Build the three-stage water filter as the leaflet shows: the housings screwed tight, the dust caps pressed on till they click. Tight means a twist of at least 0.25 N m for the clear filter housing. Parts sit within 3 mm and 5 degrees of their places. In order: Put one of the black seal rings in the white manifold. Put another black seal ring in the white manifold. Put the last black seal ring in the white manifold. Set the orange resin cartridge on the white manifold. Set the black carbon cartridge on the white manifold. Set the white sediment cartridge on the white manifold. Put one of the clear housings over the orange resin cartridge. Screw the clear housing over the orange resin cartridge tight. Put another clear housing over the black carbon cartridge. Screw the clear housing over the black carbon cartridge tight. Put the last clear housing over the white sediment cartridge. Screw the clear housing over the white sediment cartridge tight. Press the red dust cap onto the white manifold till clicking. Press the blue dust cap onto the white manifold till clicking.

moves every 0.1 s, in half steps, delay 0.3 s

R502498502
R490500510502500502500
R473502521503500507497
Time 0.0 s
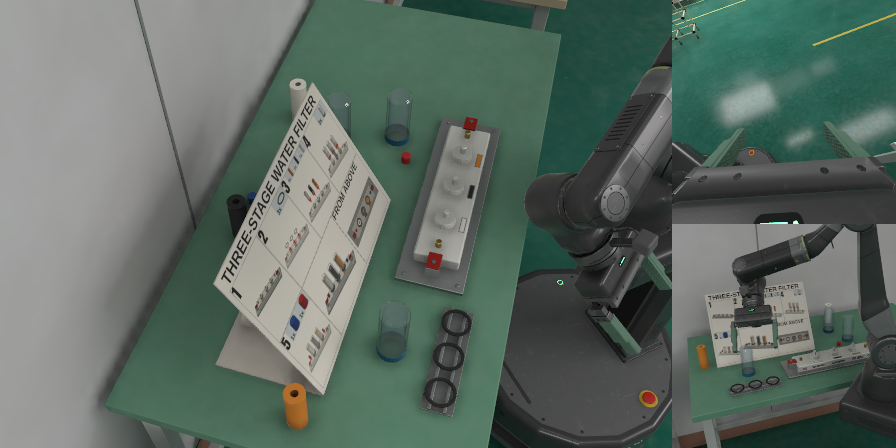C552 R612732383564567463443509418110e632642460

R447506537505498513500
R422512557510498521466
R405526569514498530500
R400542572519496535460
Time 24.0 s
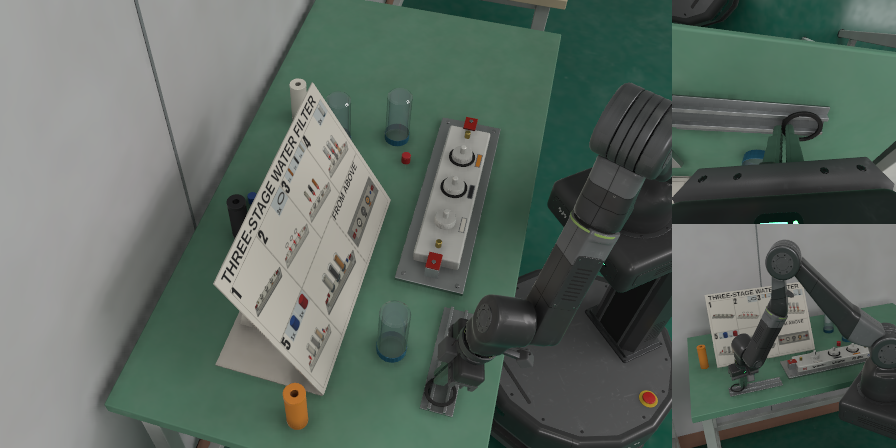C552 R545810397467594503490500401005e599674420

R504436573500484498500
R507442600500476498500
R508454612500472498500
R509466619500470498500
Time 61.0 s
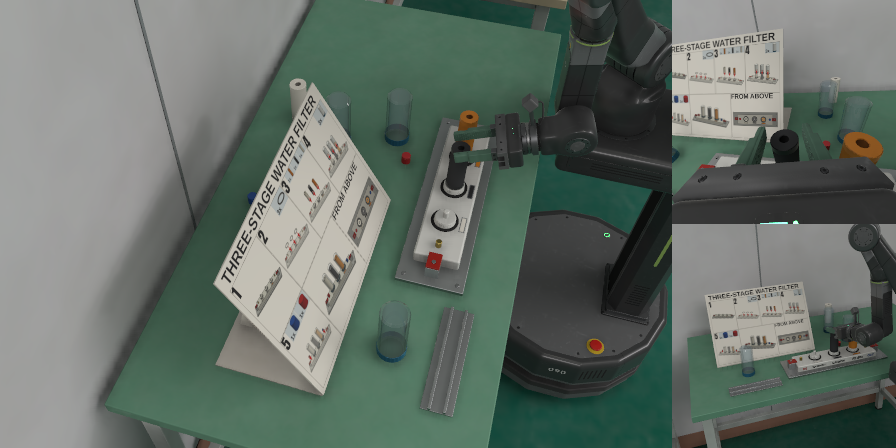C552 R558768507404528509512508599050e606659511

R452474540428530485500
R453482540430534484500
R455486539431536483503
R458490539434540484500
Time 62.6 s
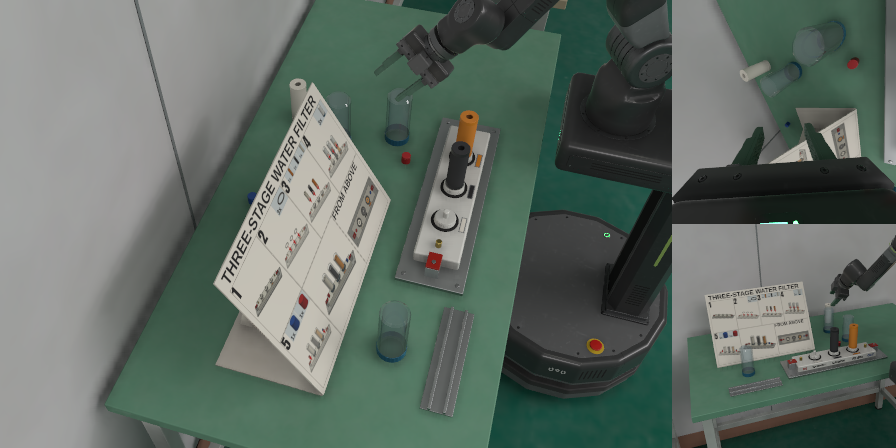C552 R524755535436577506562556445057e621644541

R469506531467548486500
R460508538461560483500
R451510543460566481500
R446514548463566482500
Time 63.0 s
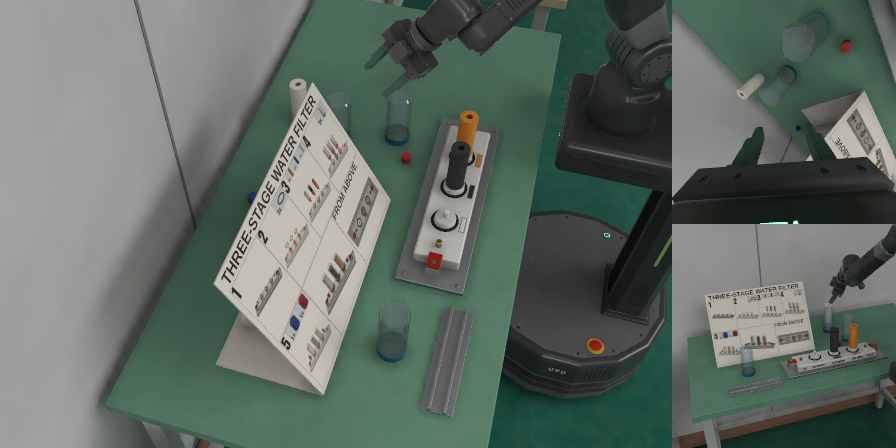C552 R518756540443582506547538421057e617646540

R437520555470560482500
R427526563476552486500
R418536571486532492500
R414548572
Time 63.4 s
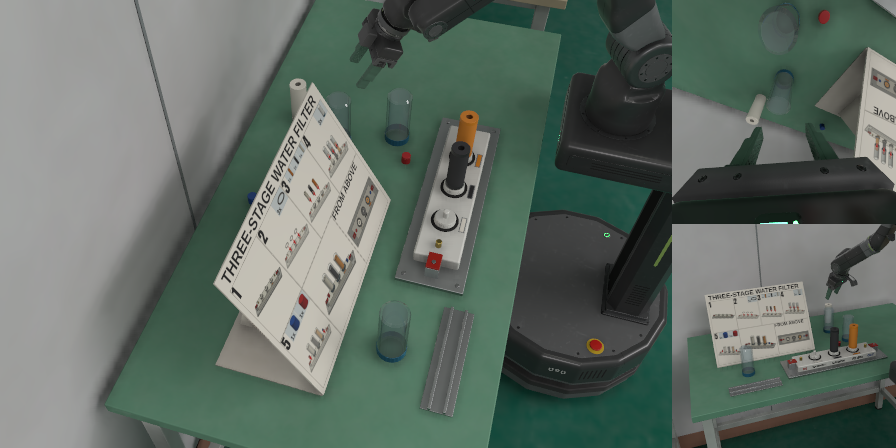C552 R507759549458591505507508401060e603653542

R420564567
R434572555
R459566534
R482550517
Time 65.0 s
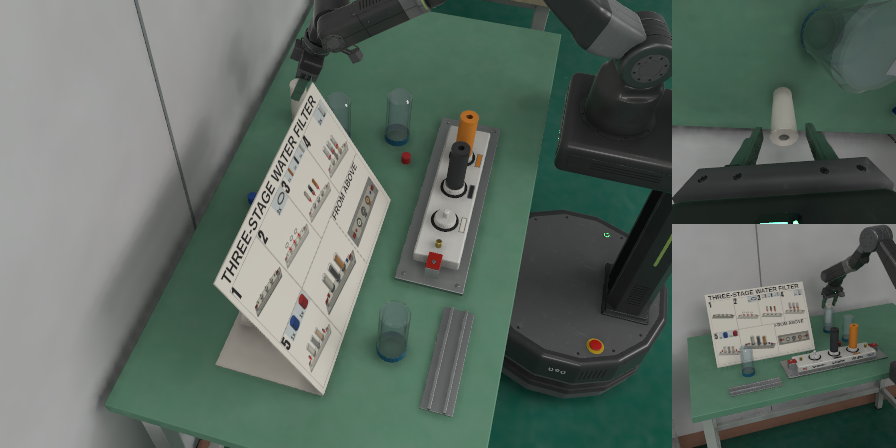C552 R475792571464593505488500401060e569683551

hold
R503498501501500502460
R503498501500500500460
R502498499500500500460
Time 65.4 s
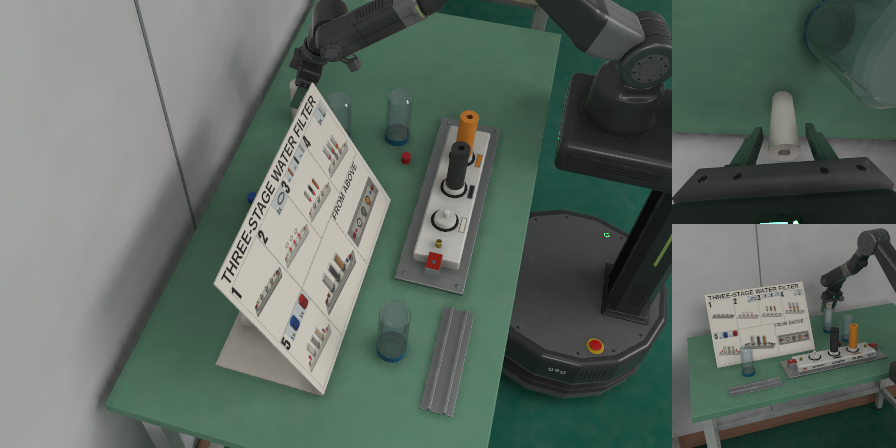C552 R475796571464593505488500401060e568685551

R501498502500500500460
R503500501498500501490
R503500501498500501490
R502500499500500500490
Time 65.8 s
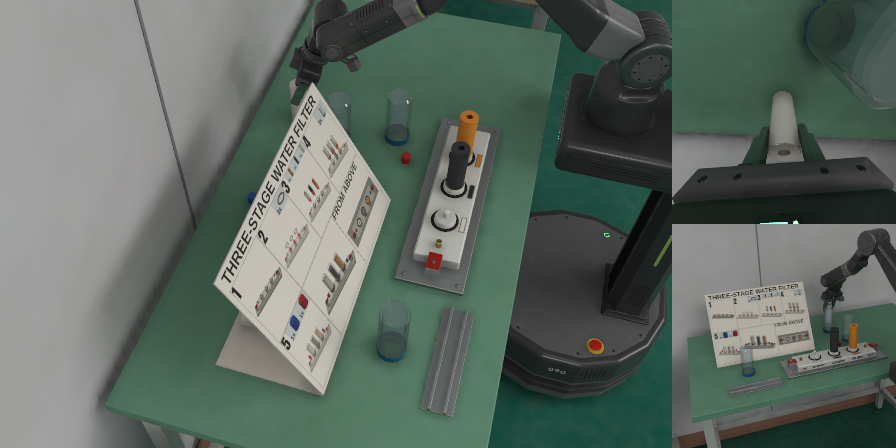C552 R475796571464593505488500401037e568685551

hold
hold
hold
hold
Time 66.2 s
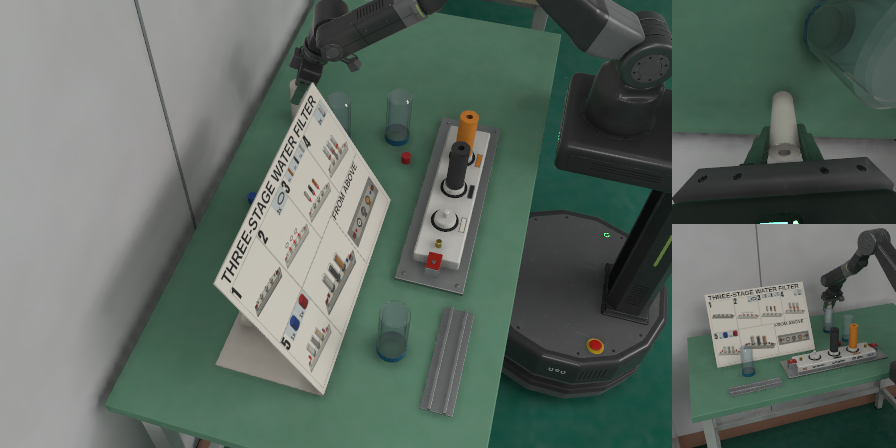C552 R475796571464593505488500401036e568685551

hold
R502478495498500501500
R502456483494500501500
R507428455488498502500
R514414426481496503500
R523410405480494504500
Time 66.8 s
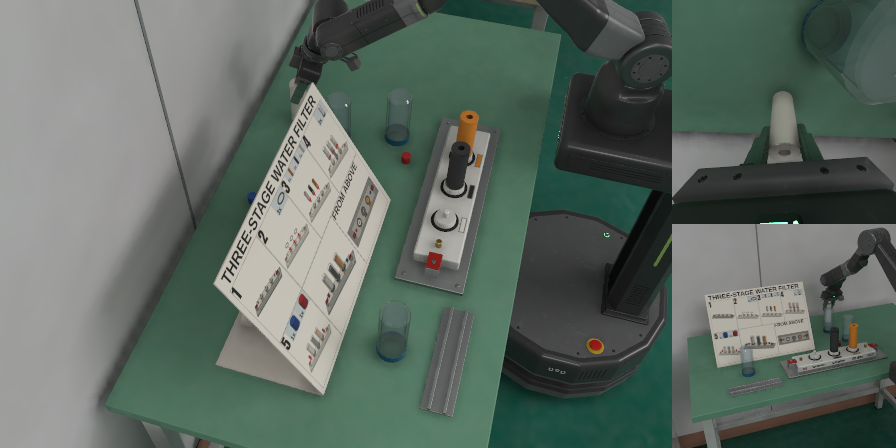C552 R475792569463593503488498401036e570682550

R535416398478490505500
R555428401480484504500
R578446409486478503500
R600472424495472503500
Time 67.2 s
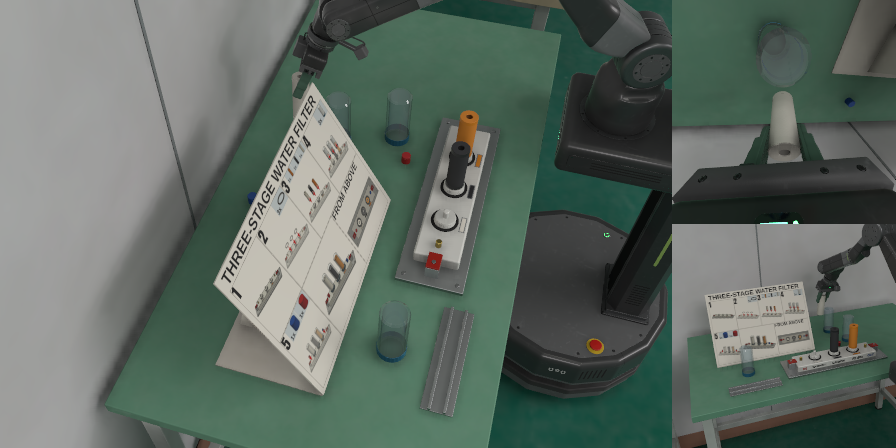C552 R480774550461591488493484402036e581670545

R616496438505470502500
R622514444513470502500
R621520442514470501500
R616520436516470500500
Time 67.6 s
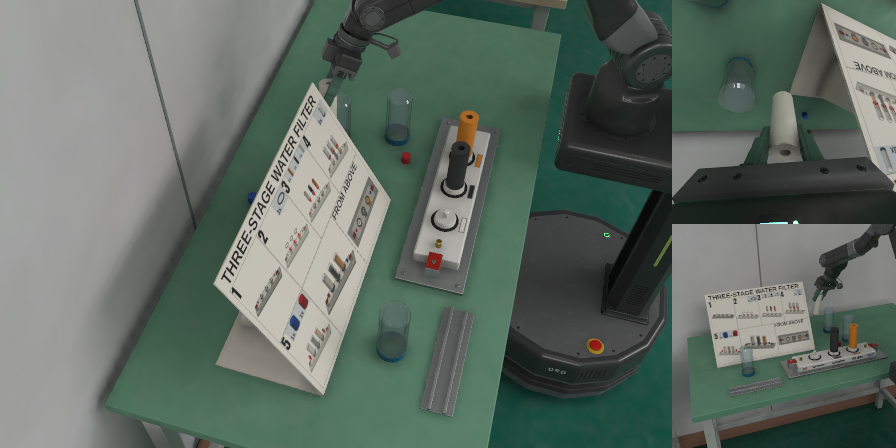C552 R500767534462590477511480403036e596658541

R611516427515470498500
R603510418515474498500
R597506410512476500500
R589502401509478500500
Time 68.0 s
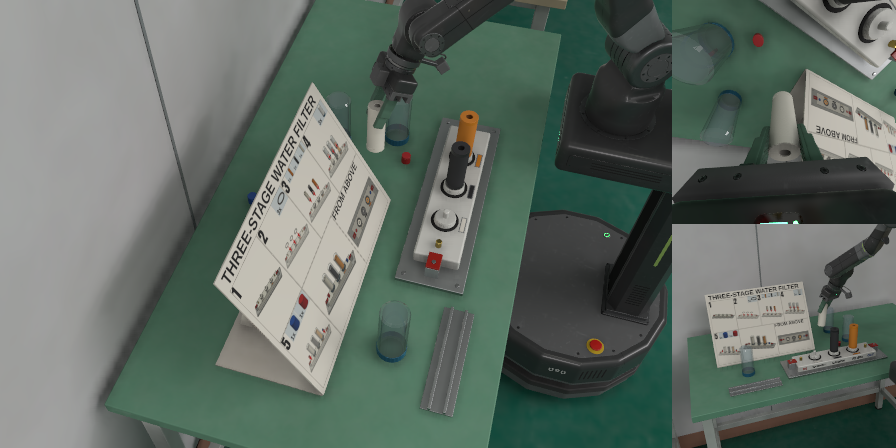C552 R524771520466592480533491406036e609651535

R580502396506480499500
R570504400503484501500
R560506410501488502500
R544508430500490500500
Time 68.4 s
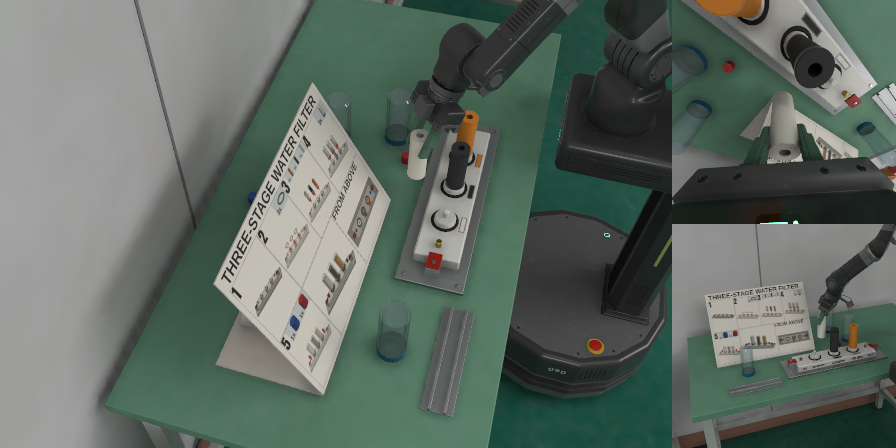C552 R543772499469593482548499412036e619648526

R528510452500494500500
R514508476498498501500
hold
hold
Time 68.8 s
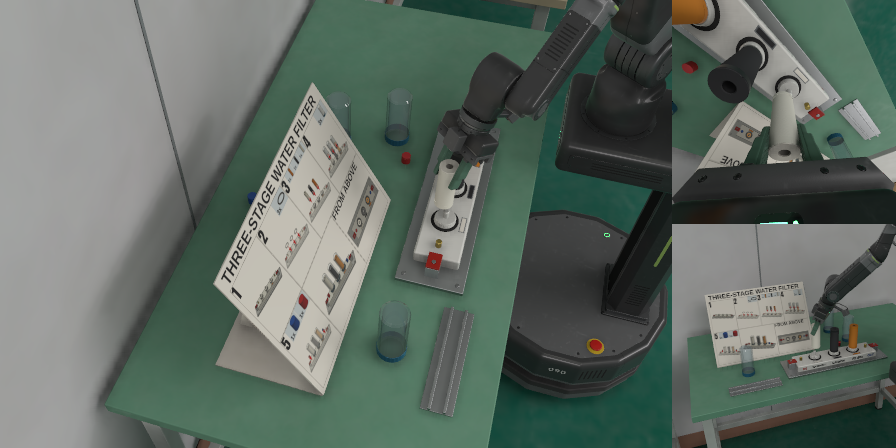C552 R553774483469593481554500416036e623648520

hold
hold
hold
R501502502
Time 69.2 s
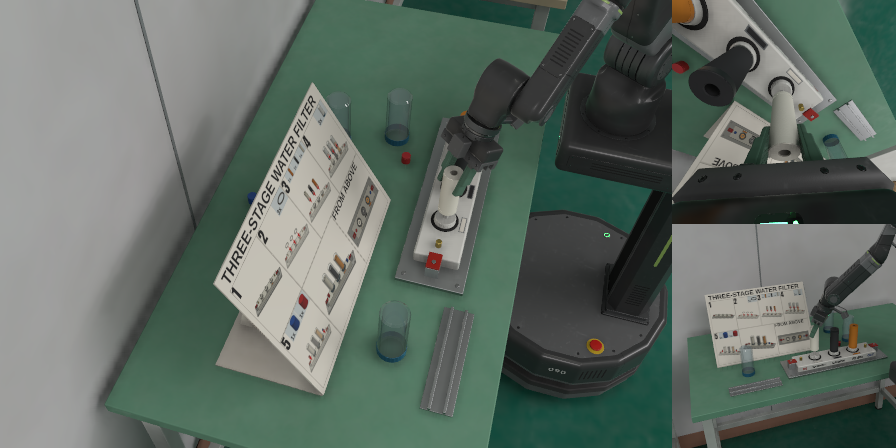C552 R554775482469593480554500416036e623648519

R501506502
R501508502
R502510504
R502510504
R501510502
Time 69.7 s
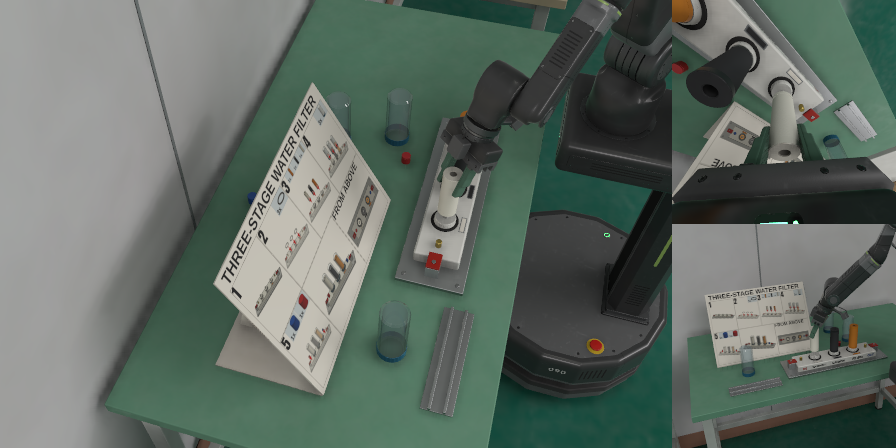C552 R554776482469593480554500416036e623649518

R501510502
R501510502
R501510502
R501510502
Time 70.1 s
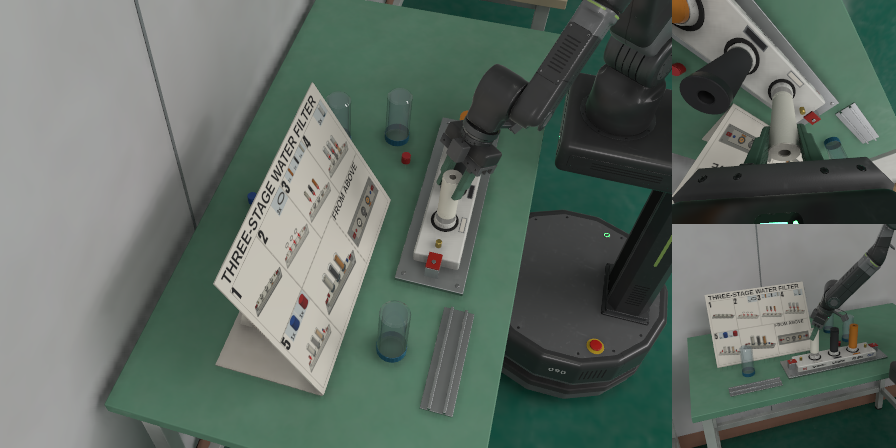C552 R554779483469593480554500416036e621650517

R503510501
R503506501
R501502502
R501500502
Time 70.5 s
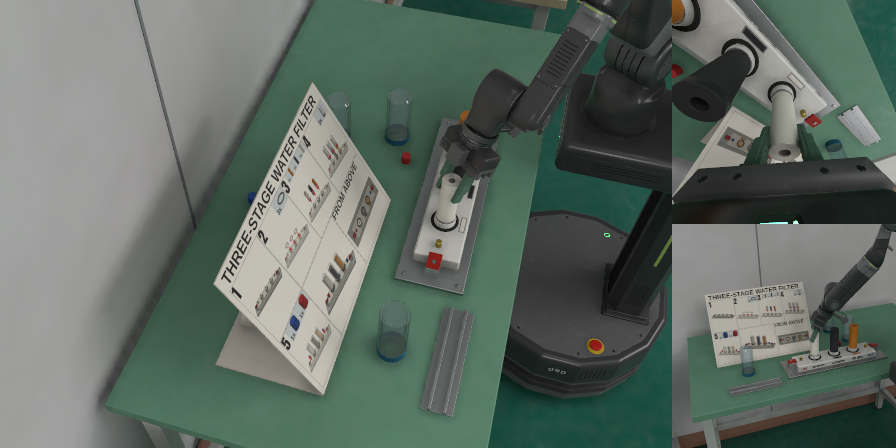C552 R554781483469593480554500416036e619651516

hold
hold
R501500502500500500514
hold
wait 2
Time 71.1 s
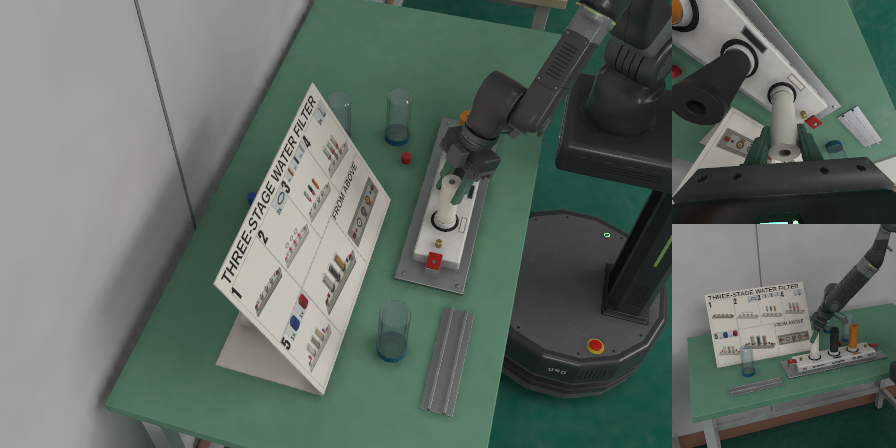C552 R554782482469593480554500416036e619651515

hold
hold
R501490502
R504472503
R504452503
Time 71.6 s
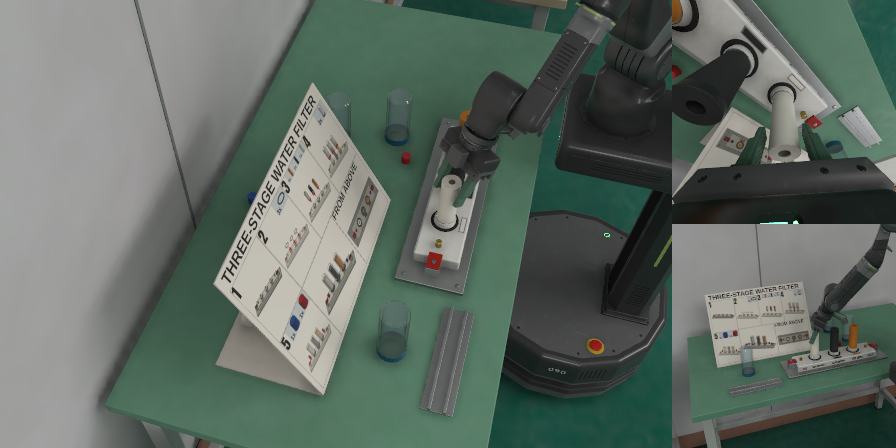C552 R554782483469593480554500416050e619651515

R503434505
R497428524
R490428560501504497500
R481440590501506497513
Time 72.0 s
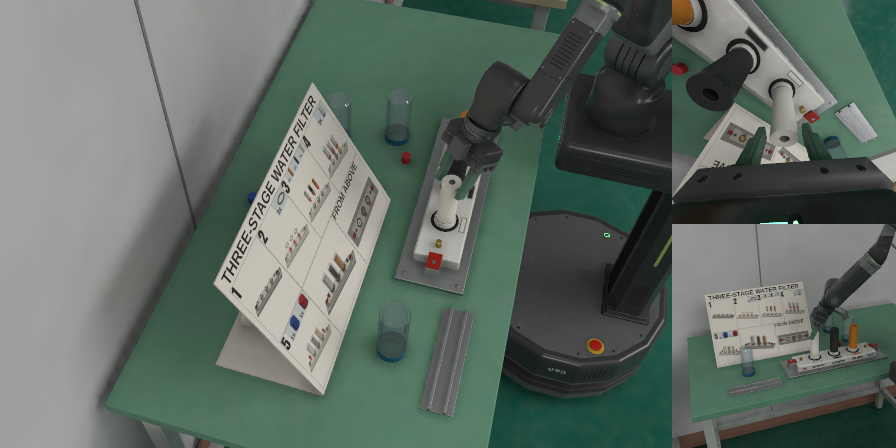C552 R554773483469593480554500416050e625647521

R478456608501506497500
R477472616503508496524
R475484621503510496500
R474494622503510496528
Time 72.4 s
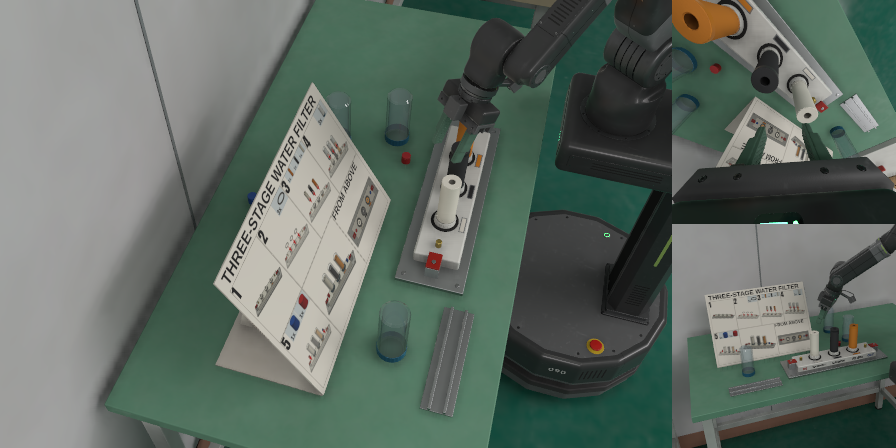C552 R550759503470594482551499414050e632642533

R475504624503508496500
R476516623504508498500
R477526620504510498500
R478538613504510498500
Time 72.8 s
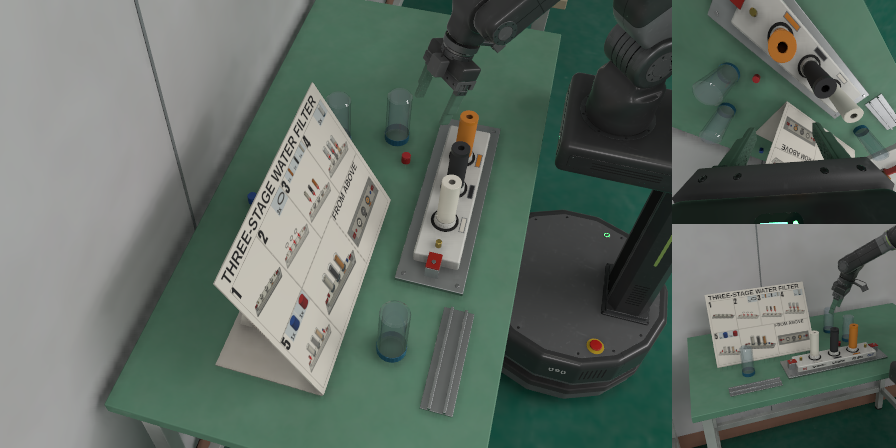C552 R545758525472595484546499411080e631642541

R479554603504508498500
R484560579504506498500
R492554548
R498536522502502499500
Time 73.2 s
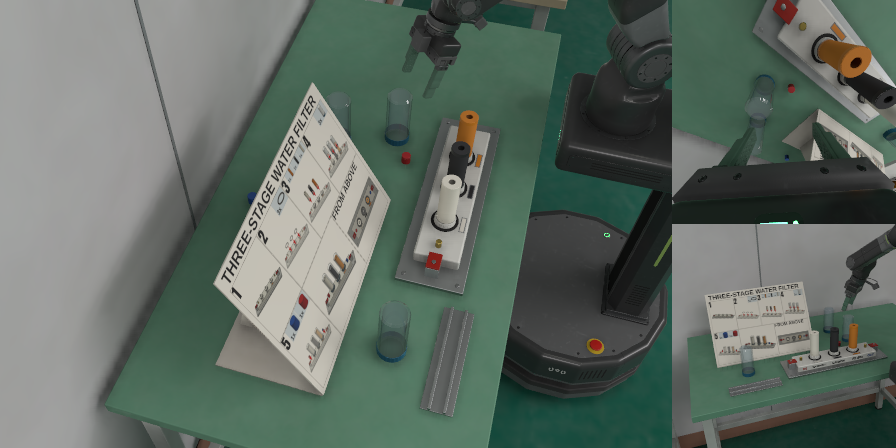C552 R540766549472595487541499409080e621644546

R501516506
R501504502
hold
hold
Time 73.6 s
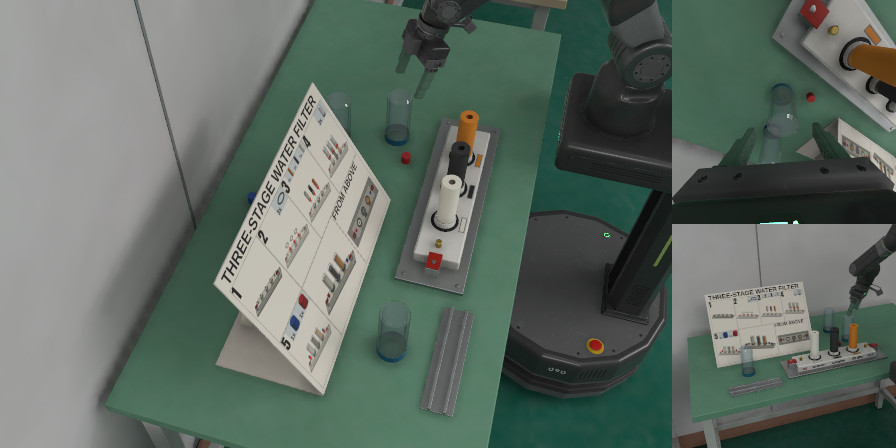C552 R539774555473596488539500408080e613647548

R489508497506500490500
R480522493511500478500
R480546493513500465500
R489560497515500462500
R496560500511500474500
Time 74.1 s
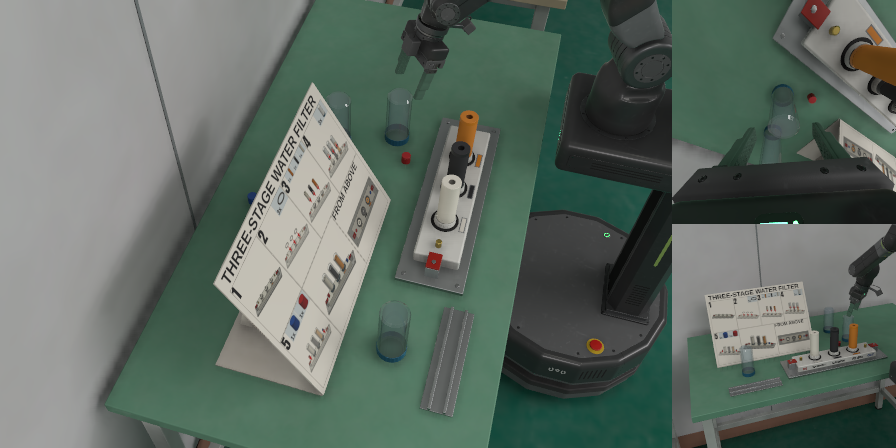C552 R537775555478597491539500408080e608650546

R500548500506500490460
R503526501502500499460
R504508500500500500460
hold
